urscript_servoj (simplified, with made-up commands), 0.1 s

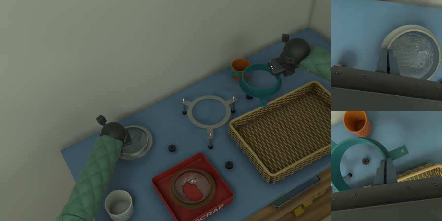R joints 45 47 -45 83 -135 72 36, 938 -477 133, 43 -8 -90, -19 -98 0, 2. L joints 62 30 -78 70 51 -57 -141, 1010 189 52, 45 -5 -89, -12 -99 0, 2. Torso joints 839. Camera 108 327 1288, 59 -23 -77, -47 -88 -9
right: servoj([0.7805, 0.8193, -0.7793, 1.4439, -2.3600, 1.2548, 0.6204])
right: rq_move(249)
left: servoj([1.0868, 0.5250, -1.3569, 1.2181, 0.8912, -1.0026, -2.4646])
left: rq_move(250)
set_torso([0.839])

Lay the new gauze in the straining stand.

right: servoj([0.7795, 0.8200, -0.7778, 1.4447, -2.3577, 1.2532, 0.6205])
right: rq_move(255)
left: servoj([1.0927, 0.5292, -1.3605, 1.2263, 0.8953, -1.0061, -2.4606])
left: rq_move(254)
